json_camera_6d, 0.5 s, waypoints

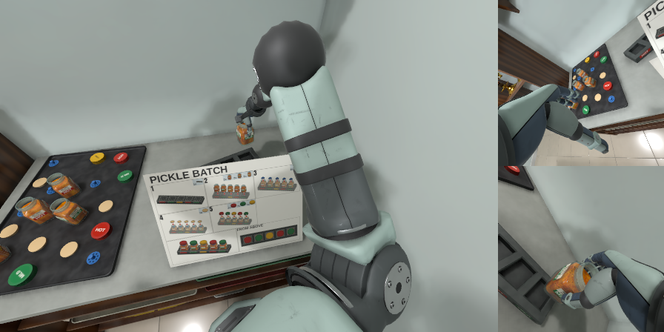R -16 -138 713, 0 66 75, -49 -65 58, 51, tips 12 8 105, 17 71 105, 4 72 105, -10 70 102. L -383 185 260, 0 66 75, 62 59 -51, 81, tips 13 10 103, 18 -89 104, 3 -89 105, -11 -90 102. Base. Head -39 49. Camera 639, 0 -66 -75
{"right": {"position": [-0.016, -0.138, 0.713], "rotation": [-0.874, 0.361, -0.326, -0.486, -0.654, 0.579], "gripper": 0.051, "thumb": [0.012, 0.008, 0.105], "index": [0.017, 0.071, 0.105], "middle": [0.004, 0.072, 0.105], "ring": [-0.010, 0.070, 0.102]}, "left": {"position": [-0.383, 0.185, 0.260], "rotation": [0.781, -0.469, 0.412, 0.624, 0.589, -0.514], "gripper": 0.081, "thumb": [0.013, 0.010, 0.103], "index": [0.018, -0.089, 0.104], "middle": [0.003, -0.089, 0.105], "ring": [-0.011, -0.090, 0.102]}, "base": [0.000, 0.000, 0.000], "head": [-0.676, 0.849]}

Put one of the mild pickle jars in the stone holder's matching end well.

{"right": {"position": [-0.013, -0.099, 0.758], "rotation": [-0.878, 0.358, -0.318, -0.479, -0.662, 0.577], "gripper": 0.036, "thumb": [0.013, 0.031, 0.101], "index": [0.018, 0.060, 0.105], "middle": [0.003, 0.064, 0.104], "ring": [-0.010, 0.066, 0.101]}, "left": {"position": [-0.383, 0.185, 0.260], "rotation": [0.781, -0.469, 0.412, 0.624, 0.588, -0.515], "gripper": 0.081, "thumb": [0.013, 0.010, 0.103], "index": [0.018, -0.089, 0.104], "middle": [0.003, -0.089, 0.105], "ring": [-0.011, -0.090, 0.102]}, "base": [0.000, 0.000, 0.000], "head": [-0.674, 0.849]}
